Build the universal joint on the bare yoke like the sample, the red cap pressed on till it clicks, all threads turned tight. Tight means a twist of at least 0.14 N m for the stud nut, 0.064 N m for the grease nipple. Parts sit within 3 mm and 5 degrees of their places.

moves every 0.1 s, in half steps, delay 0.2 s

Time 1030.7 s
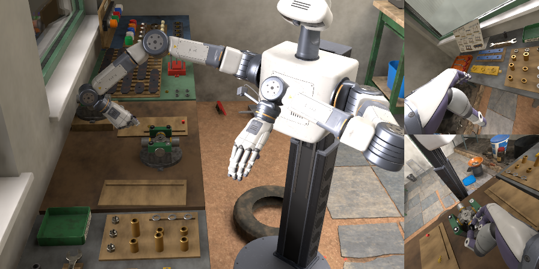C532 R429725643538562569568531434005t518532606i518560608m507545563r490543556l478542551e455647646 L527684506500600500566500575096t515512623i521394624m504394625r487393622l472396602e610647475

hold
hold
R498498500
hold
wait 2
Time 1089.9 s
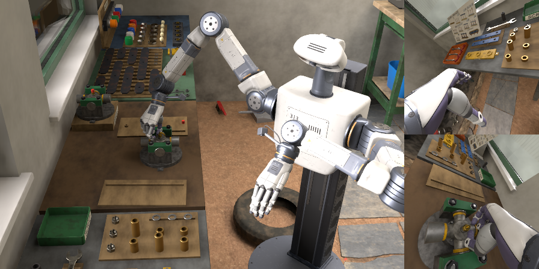C532 R450747643500600500454500411006t516532607i518562608m506544575r490540566l479539559e509637674 L544717507500600500566500575096t515512623i521394624m504394625r487393622l472396602e627681476

R519504510t502502499m501499500
R511506511t501501500
R482506523
R453506535m500497500
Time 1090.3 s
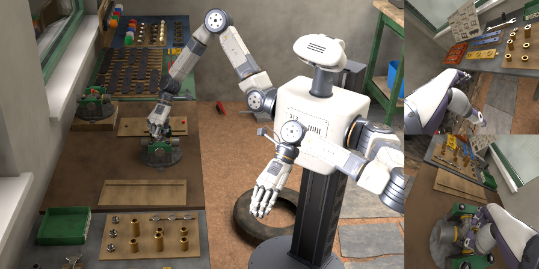C532 R456747642500600500454500411007t518533606i518562608m506546575r490540566l479539559e514635675 L544718507500600500566500575096t515512623i521394624m504394625r487393622l472396602e627681476

R452506518m500497499
R471504490m500499499
R489500483t499499500m500500499
R503496490
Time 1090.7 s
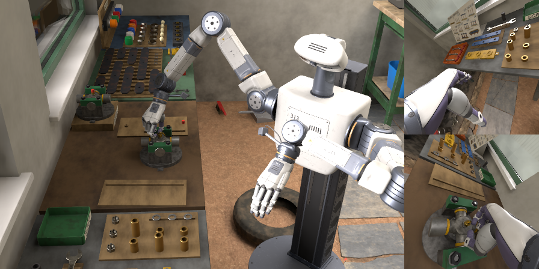C532 R449747647500600500455500411005t518533607i518562608m506543575r490540566l479539559e509637674 L544717507500600500566500575096t515512623i521394624m504394625r487393622l472396602e627681476

R533498485
R558500476
R549500488
R532500502t504501499
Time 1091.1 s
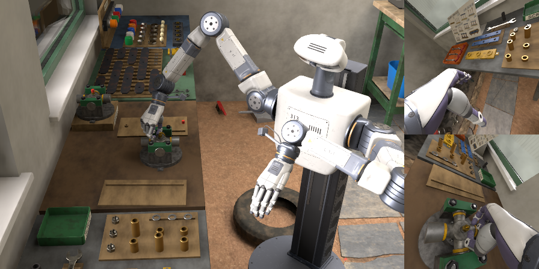C532 R451747643500600500455500411006t516532607i518562608m506543574r490540566l479539559e510637674 L544717507500600500566500575096t515512623i521394624m504394625r487393622l472396602e627681476

R521504508t503502499
R511506509t501501499
R484506521m500498500
R455508533t499500500
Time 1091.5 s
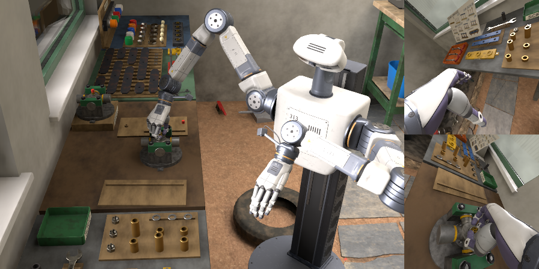C532 R456746642500600500454500411007t518532606i518562608m506545575r490540566l479539559e514635675 L544718507500600500566500575096t515512623i521394624m504394625r487393622l472396602e627681476

R452506518m500497499
R469502492m500499500
R487500485
R503498490m500501500
